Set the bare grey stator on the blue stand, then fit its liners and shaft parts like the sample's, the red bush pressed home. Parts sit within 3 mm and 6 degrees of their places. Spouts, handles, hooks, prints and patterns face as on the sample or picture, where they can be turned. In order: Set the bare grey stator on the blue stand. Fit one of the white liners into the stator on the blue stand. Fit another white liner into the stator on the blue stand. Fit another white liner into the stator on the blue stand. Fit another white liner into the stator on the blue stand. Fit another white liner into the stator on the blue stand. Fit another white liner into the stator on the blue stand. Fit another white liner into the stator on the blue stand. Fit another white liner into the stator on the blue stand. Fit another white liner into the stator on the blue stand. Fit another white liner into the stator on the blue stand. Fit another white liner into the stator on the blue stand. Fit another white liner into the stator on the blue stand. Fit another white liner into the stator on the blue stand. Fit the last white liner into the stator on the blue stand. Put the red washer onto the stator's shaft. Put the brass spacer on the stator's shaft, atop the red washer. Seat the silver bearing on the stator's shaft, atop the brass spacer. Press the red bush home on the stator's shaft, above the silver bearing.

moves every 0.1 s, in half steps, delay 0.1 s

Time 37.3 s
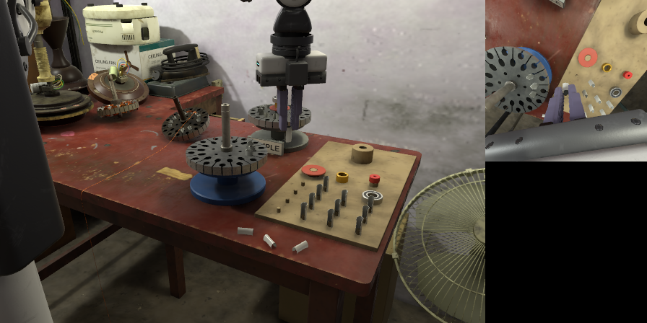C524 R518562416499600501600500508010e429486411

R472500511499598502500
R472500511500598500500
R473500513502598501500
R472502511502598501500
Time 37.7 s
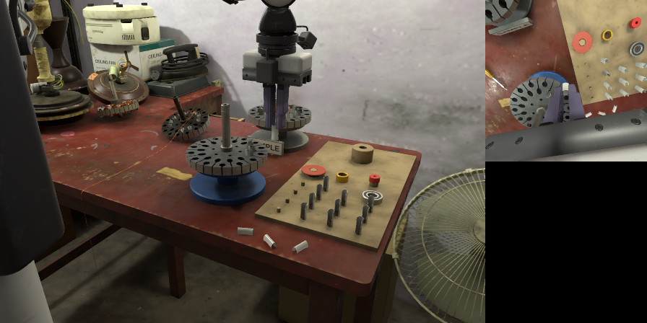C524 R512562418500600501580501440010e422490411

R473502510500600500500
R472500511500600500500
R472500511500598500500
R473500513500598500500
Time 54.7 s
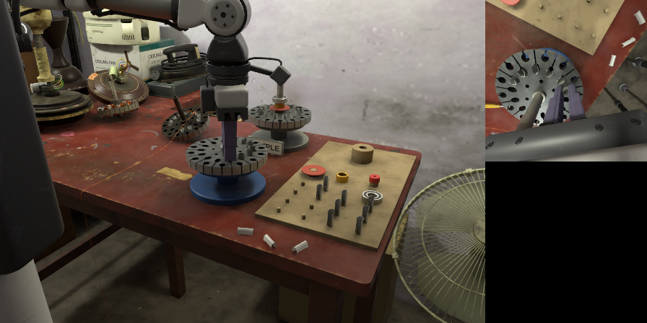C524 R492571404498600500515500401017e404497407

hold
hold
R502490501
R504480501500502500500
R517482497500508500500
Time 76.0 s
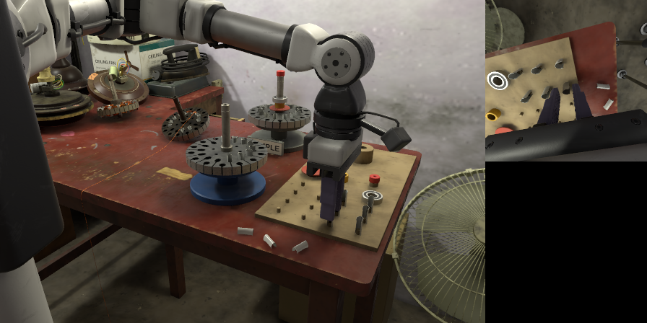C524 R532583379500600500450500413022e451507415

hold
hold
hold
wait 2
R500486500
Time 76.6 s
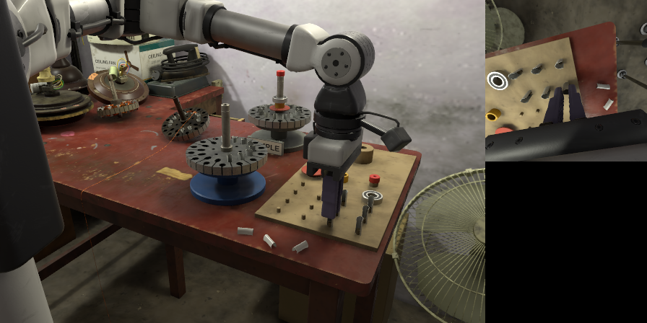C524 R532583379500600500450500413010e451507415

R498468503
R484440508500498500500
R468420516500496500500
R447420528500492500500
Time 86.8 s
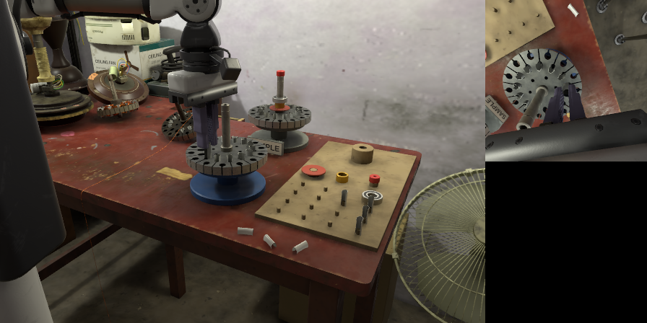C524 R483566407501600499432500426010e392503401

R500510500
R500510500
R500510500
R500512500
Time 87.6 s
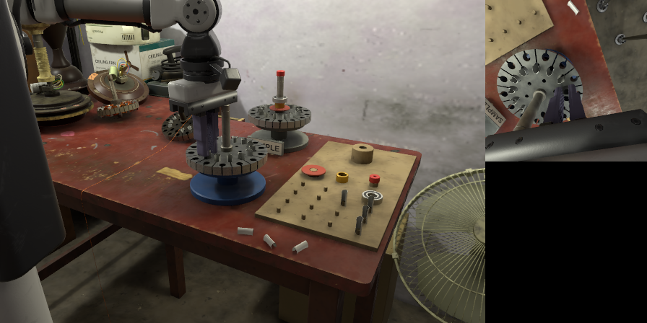C524 R483570407501600499432500426010e392504401

hold
hold
hold
R502504501
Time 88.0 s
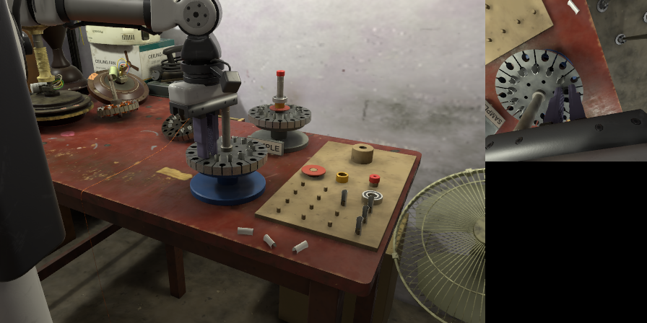C524 R483571407500600499432500426015e392505401

hold
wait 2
R500490500
R500480497
R507482488500498500500e505498504
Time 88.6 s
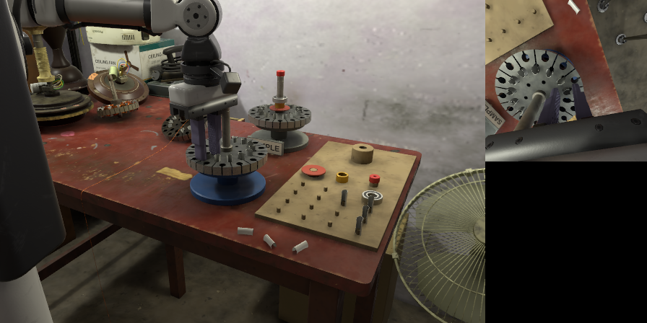C524 R483570407501600499432500426022e392504401

R517492477500496500500
R545498473500494500500
R570500472499492502500
R593502475499490502500
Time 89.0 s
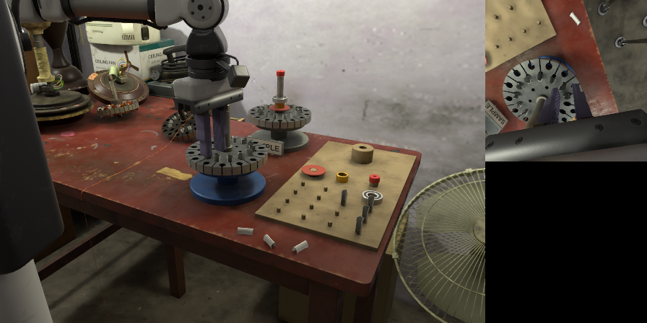C524 R487568403501600499434500425022e396504404

R607508477502488501500
R614516480503488500500
R617526482501488498500
R616532484501488498500e623524519
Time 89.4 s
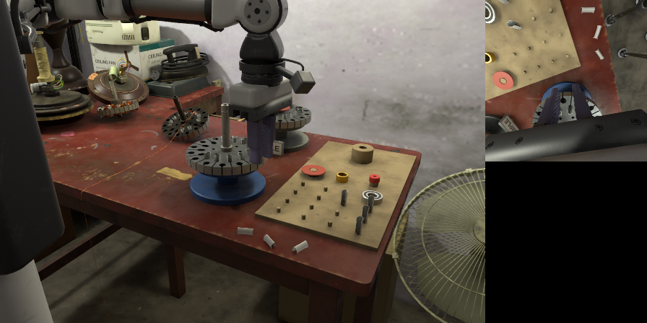C524 R509570398499600500441500420022e420503413

R612536486500488500500e616532511
R600534489500490500500e600526502
R583532492501492498500
R556524494501494498500
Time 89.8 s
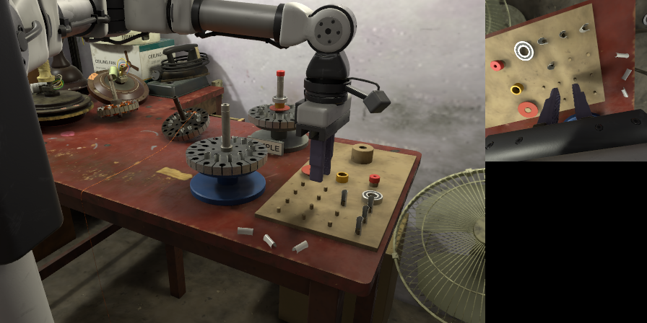C524 R532577395499600500448499415022e445508416

R534512498501496498500
R516506499
hold
hold
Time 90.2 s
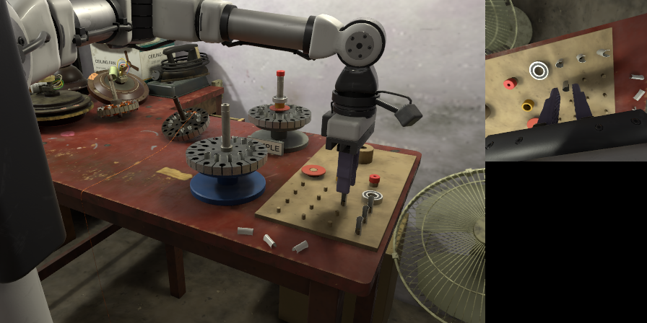C524 R541581394499600500450500413022e454510415

hold
R499512502
R499520502500500500487
R499516502
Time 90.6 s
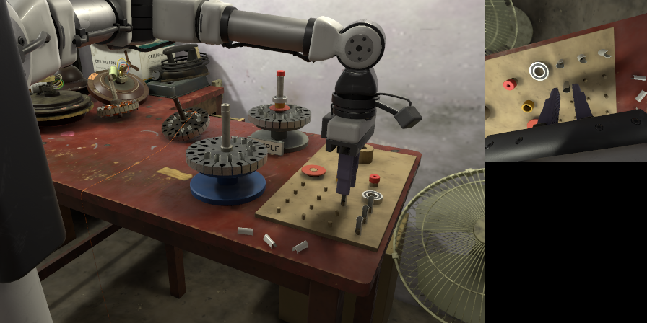C524 R541582394499600501450500413022e454511415

hold
hold
hold
hold
R500486500
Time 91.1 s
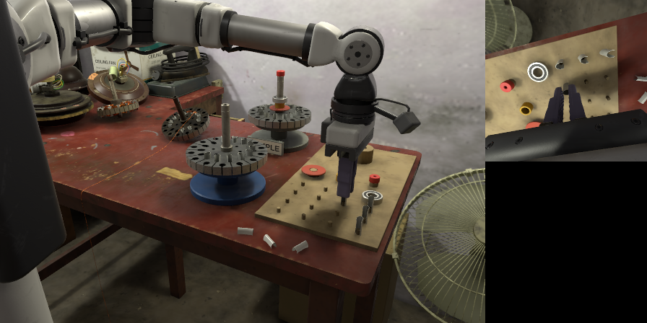C524 R541584394499600501450500413010e454512415

R496468499
R481440499500504500500
R463420500500510500500
R436418502500520500500
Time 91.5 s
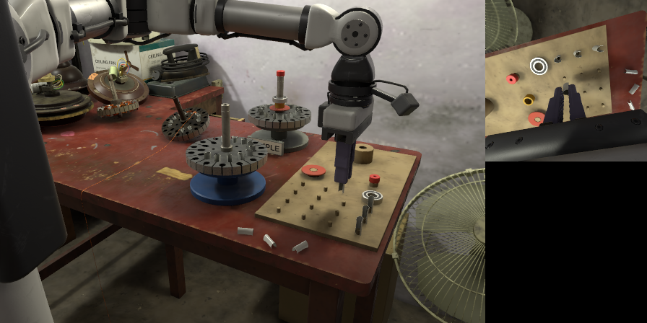C524 R538574394500600501449500414010e452508415

R410432503500526500500
R390458508500530500500
R377482511499534502500
R370498514499538502500
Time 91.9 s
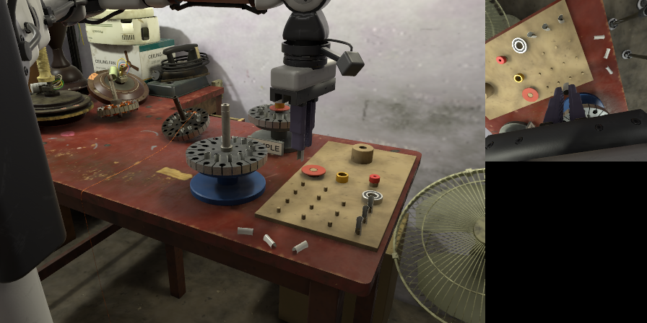C524 R518562396500600501433501426010e433501415

R371502516499538502500
R375502524499536502500
R381502534499534502500
R404502546499532502500
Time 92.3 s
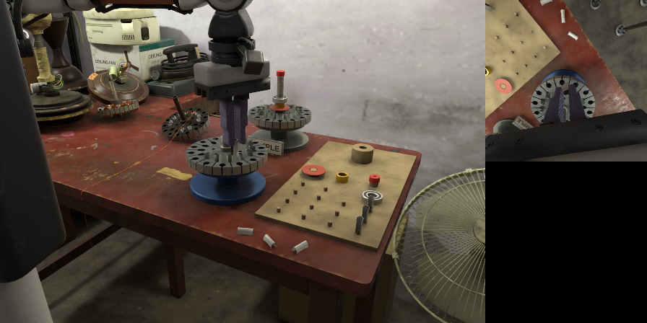C524 R492561400500600500415500447010e405502408

R432502552500526500500
R467506545502518501500
R491510536502510501500
R501514518
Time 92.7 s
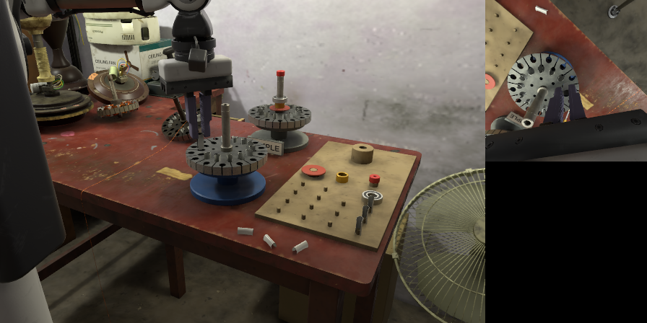C524 R480562410500600500408500462010e389504399

R501514506500502500500
R500510500
R500506500
hold
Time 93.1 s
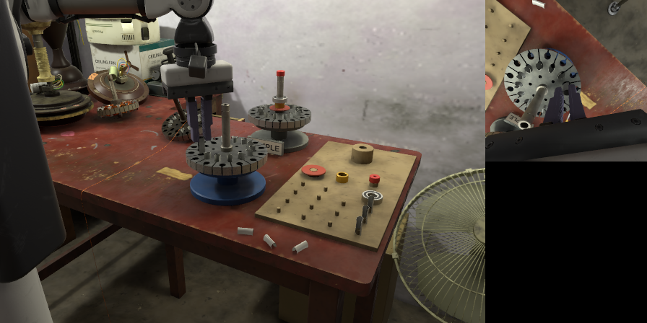C524 R480565411500600500407500463010e390506400

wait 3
R503502500
R503502500499500502500
R502502501
R500504500
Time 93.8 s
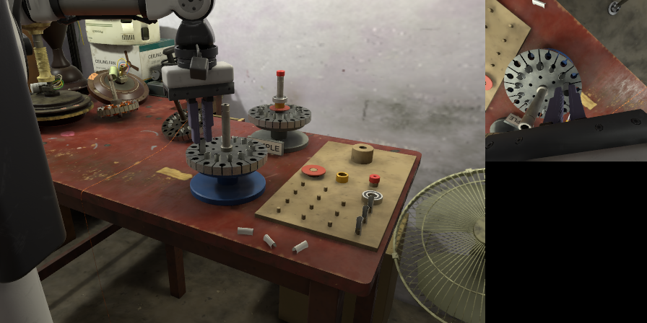C524 R480565411500600500407500463010e390506400

R500506500
R500508500
R500508500
R500510500
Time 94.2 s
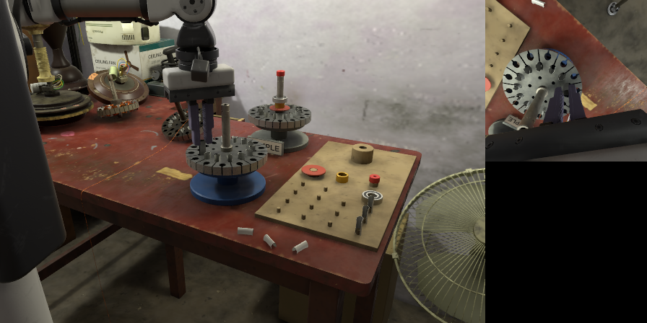C524 R480566411499600500407499463010e390506400

R500510500
R500510500e502516501
R500512500e502516501
R502512501e502508501
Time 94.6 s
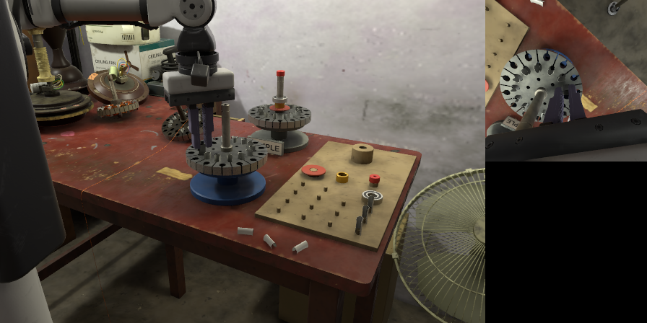C524 R480568411499600500407499463010e390508401

R502512501
R500512500
R500512500
R500510500500500500512
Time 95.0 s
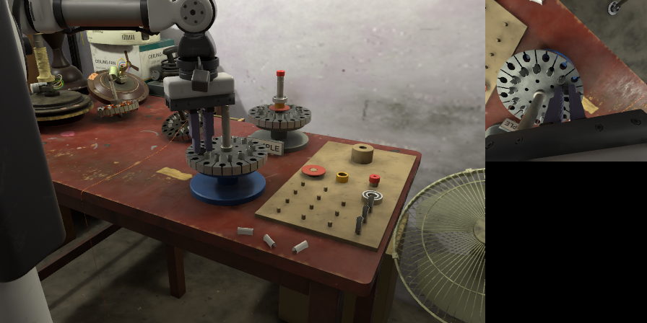C524 R480570411499600500407499463010e390509401

R500500500
hold
hold
hold
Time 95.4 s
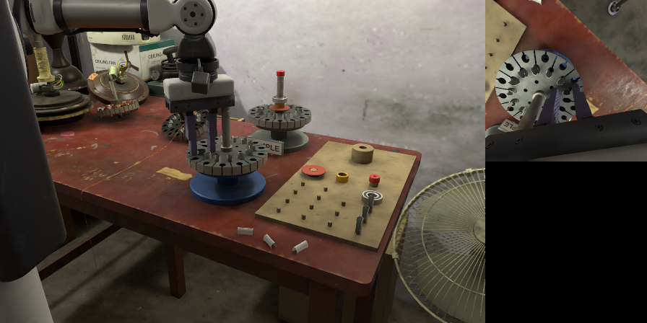C524 R480571411499600500407499463022e390509401

hold
hold
R500490500
R501482496
R500486483500494500500
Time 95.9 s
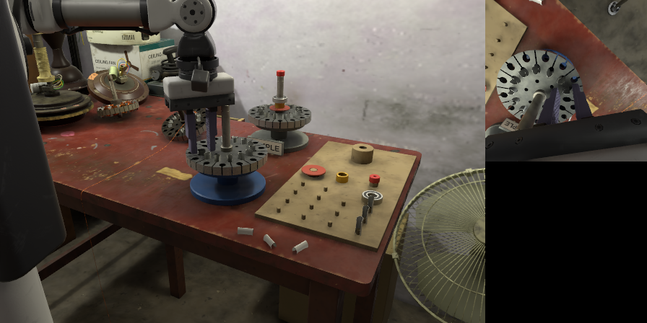C524 R480569411499600500407499463022e390509401

R507494468500490500500
R532498454500484500500
R562500444500478500500
R582504439500474500500
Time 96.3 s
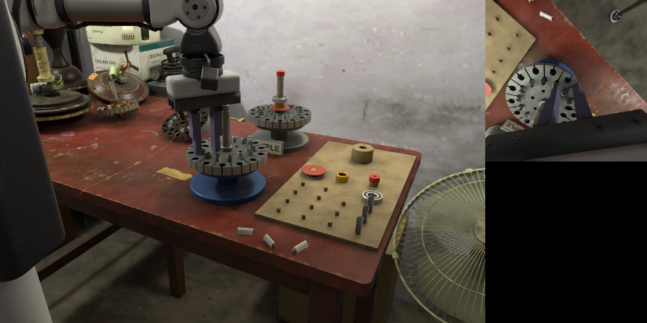C524 R484568403499600500411500455022e392507402

R594508440500472500500e609502548
R599512444500470500500e617506544
R602518446500470500500e623508536
R604524447500470500500e623516529
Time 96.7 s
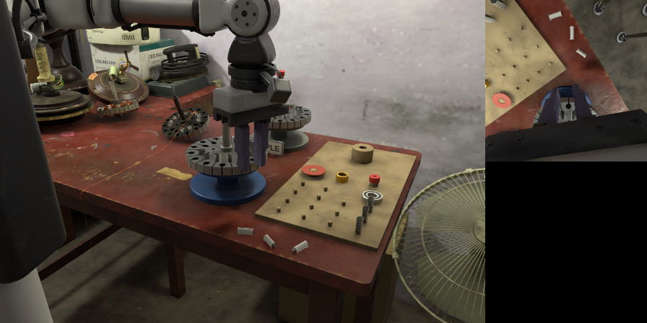C524 R504570391499600500422499437022e414507412

R605528449500470500500
R604530450501470498500
R602530453501470498500
R591526461500474497500
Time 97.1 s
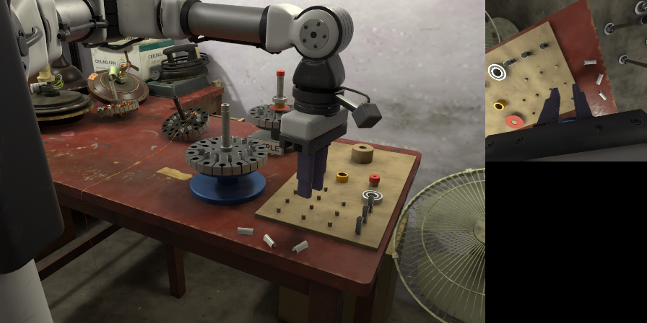C524 R527576380498600501438500422022e442510416

R574522468500478497500
R551516478501486498500
R532510487501492498500
R515504494
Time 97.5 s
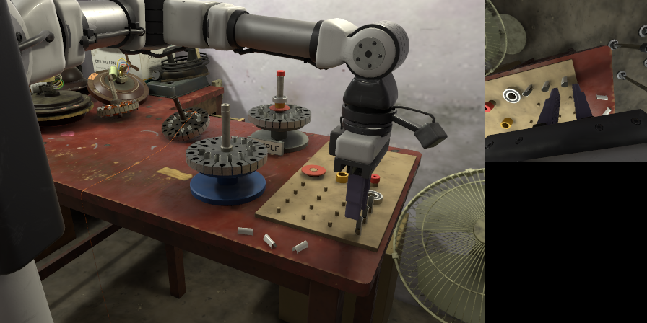C524 R541580373499600501449500414022e460513414

hold
hold
hold
hold
R499512502
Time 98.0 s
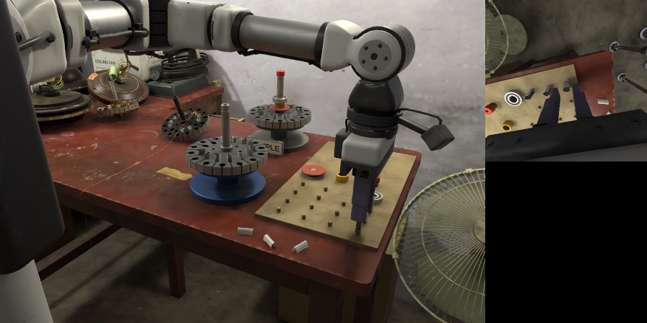C524 R542581373499600501450501413022e462513413

R498520503499500502486
R500516503
R502506501
hold
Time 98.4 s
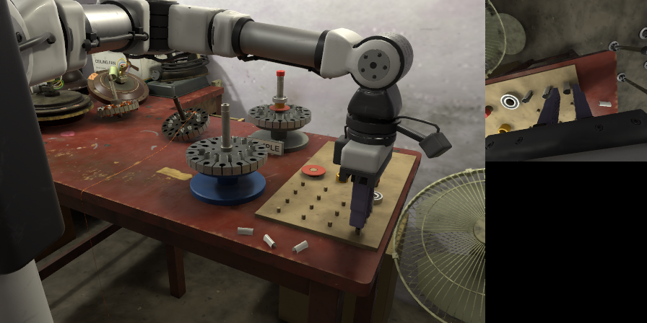C524 R542584373499600500450500413022e462515413

hold
hold
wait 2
R499486502
R496468502
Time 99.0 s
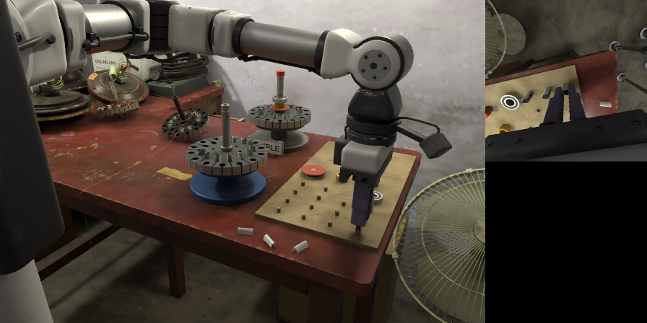C524 R542583373499600500450500413010e462515413

R482440504500506500500
R464420511500514500500
R439420522500526500500e430466510
R416434533500536500500
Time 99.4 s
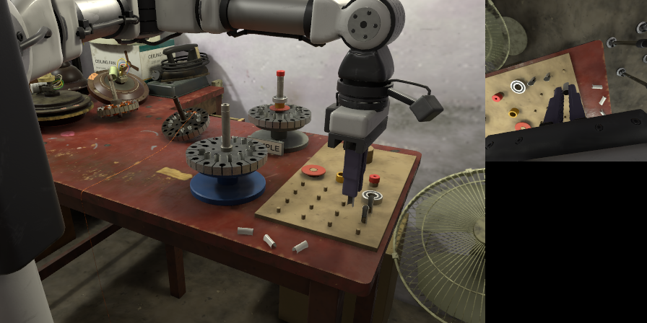C524 R536570375499600501444500417010e457508414

R399460542500542500500
R387482548500548503500
R382496552500550503500
R382500555499550502500
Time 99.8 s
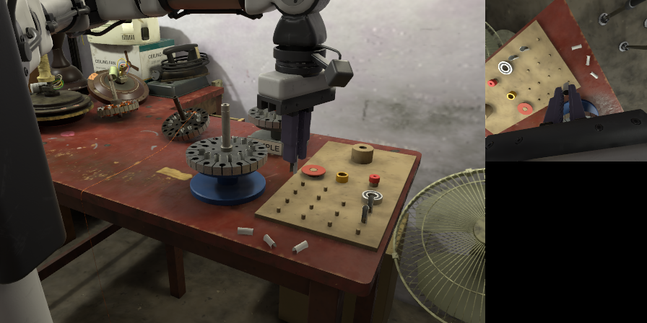C524 R515562385500600501421500439010e433505415

R386502557499550502500
R388502561500552500500
R394500569500552500500
R404500576500550500500
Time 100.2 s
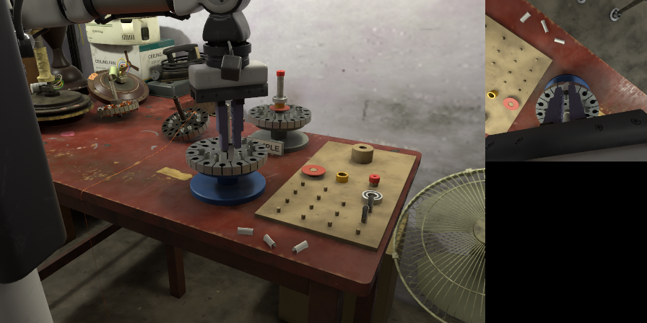C524 R490562397500600501404501473010e404508408

R432500579502544501500
R461500576502536501500
R490504557500526503500
R507510535499516502500
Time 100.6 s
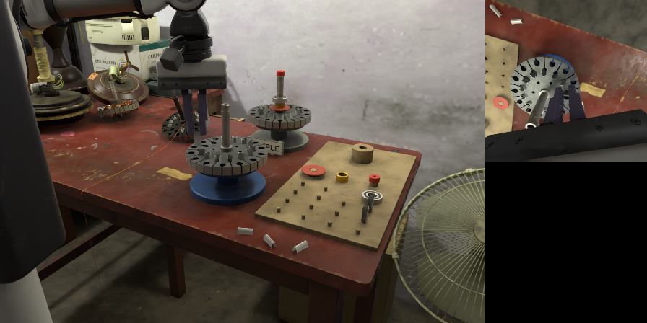C524 R478562413500600501400500502010e388511399

R508514516
R504514505
R502510501503500500500
R503506500
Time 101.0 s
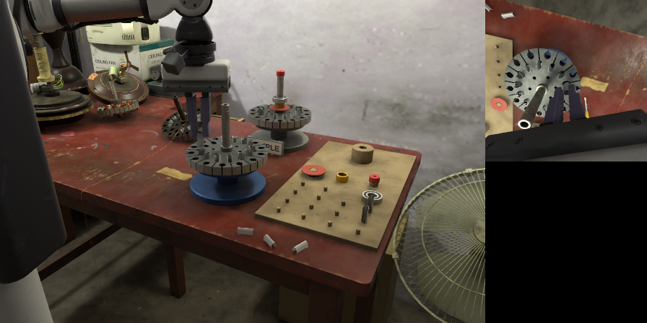C524 R479565416500600500400500507010e390512400

R501504498
hold
hold
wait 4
R501502498502500501500
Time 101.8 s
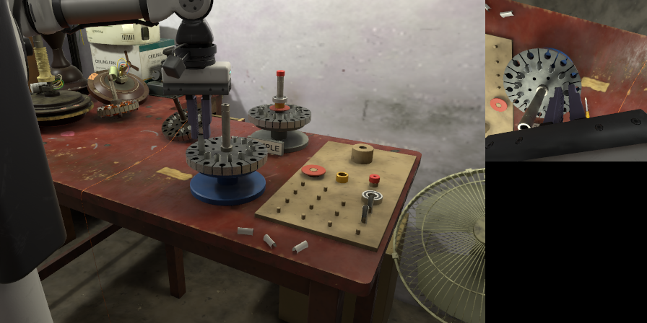C524 R479565416500600501400500507010e390512400

R501504498
R501506498
R500506500
R500508500
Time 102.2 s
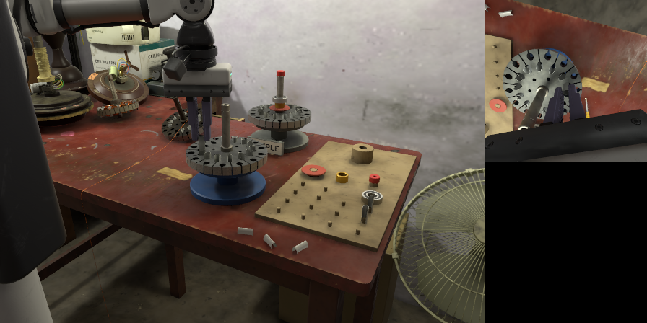C524 R479566416499600502400499507010e390512401

R500512500
R500500500
hold
hold
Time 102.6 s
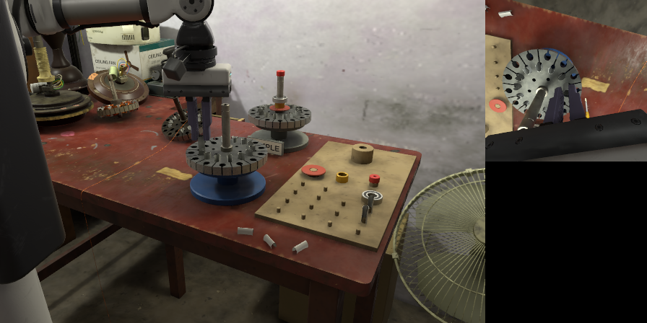C524 R479566416499600502400499507010e390512401

R500500500
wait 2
R500498500
R500496500
R500496500
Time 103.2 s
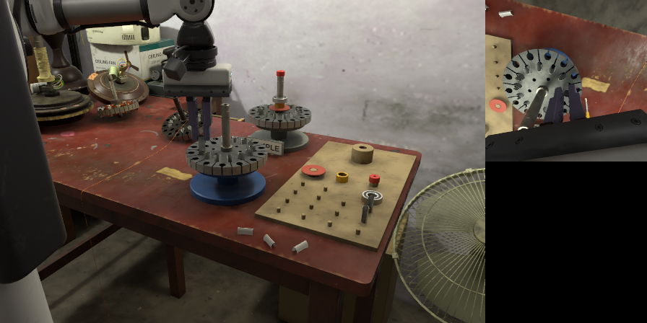C524 R479566416499600502400499507010e390512401

hold
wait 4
R499500502
hold
R499502502
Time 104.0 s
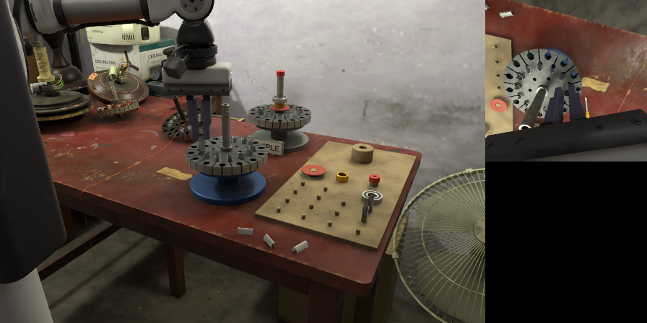C524 R479566416499600502400499507010e390512401

R500506500
R500510500
R500510500
R500510500
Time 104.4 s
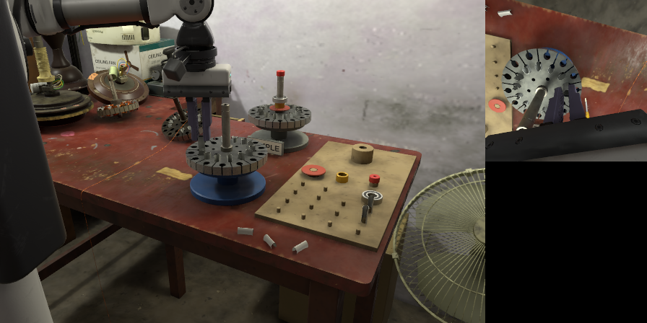C524 R479567416499600502400499507010e390512401

R500512500
R500514500
R500514500
R502514501
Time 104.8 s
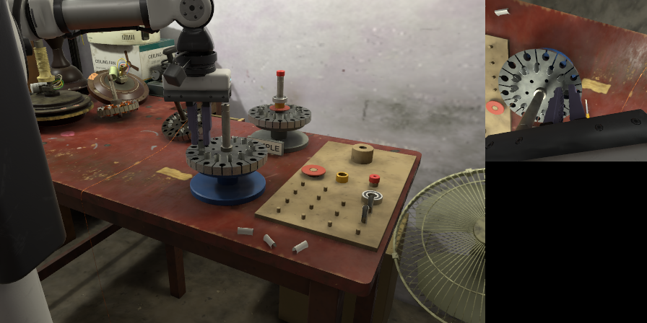C524 R479569416499600502400499507010e390513400

R502514501500500500512
hold
hold
R500502500
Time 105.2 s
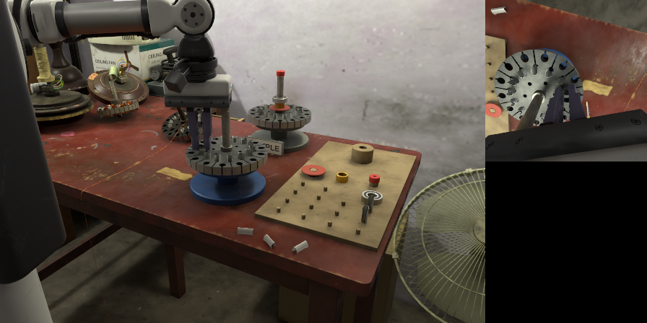C524 R479571416499600502400499507010e390514401

hold
hold
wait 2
R500490500
R500480497
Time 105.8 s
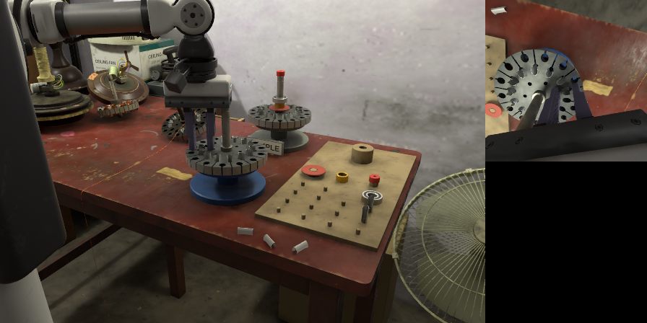C524 R479571416499600502400499507022e390514400

R495480484500494500500
R494490468500486500500
R509498444500476500500
R534500428500466500500
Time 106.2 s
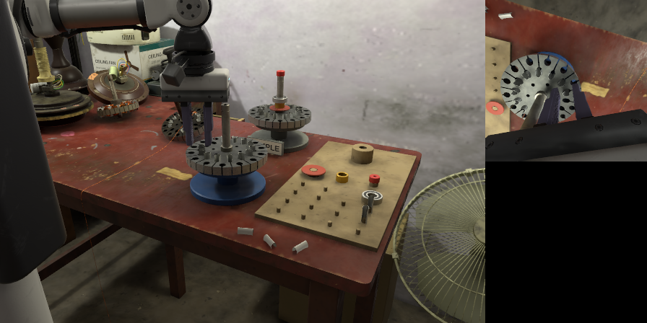C524 R478568413499600502400499502022e389513400

R570502425500458500500e568502543
R598502431498452499500e607506557
R616508441498448499500
R620514449498448499500
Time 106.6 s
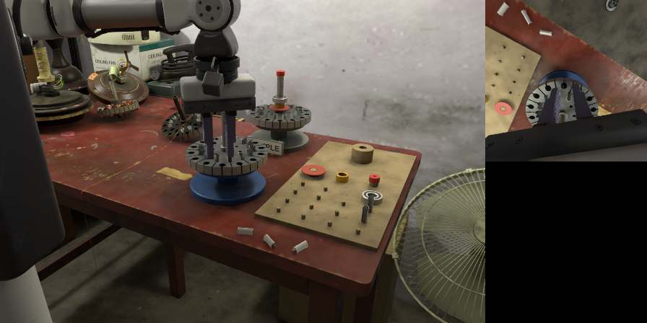C524 R492568398499600502404500473022e402513407

R624522457498448499500
R626528461500448497500
R628532465501448498500e642524510
R625532468501450498500
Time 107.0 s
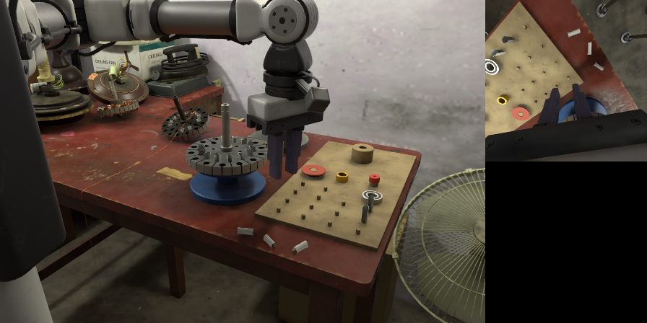C524 R518572388499600501421500439022e432513415

R611530475500456497500
R590528482500464497500
R563518489500474497500
R538512493500484497500
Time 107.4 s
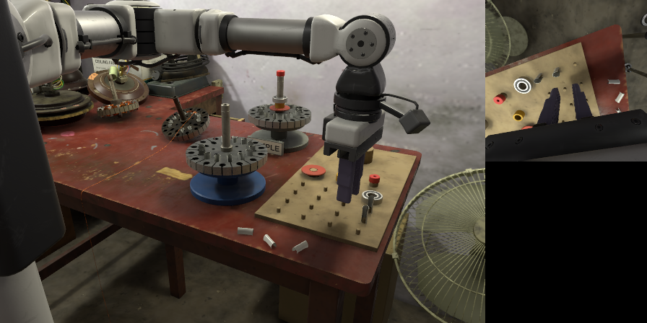C524 R541579382499600501444500417022e457518414

R517506497
R506502499500498500500
hold
hold
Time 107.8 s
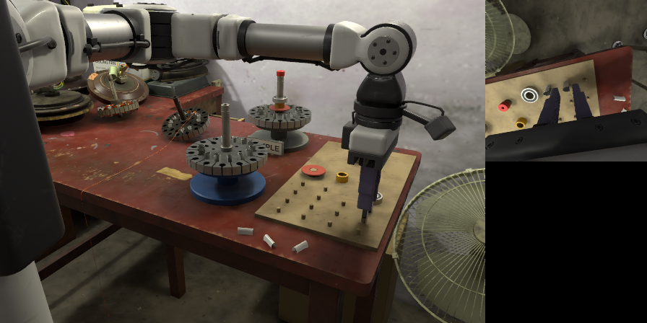C524 R546581381499600501450500413022e462519413

R499510502
R500518503498498499487
R500516503
hold
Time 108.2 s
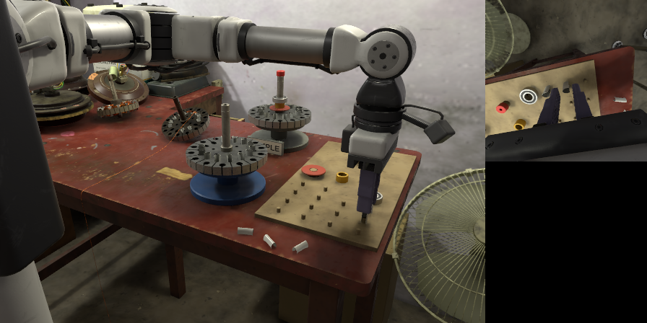C524 R546583381499600500451500413022e462520413

R500500500
hold
hold
R500486500
R496468499500502500500
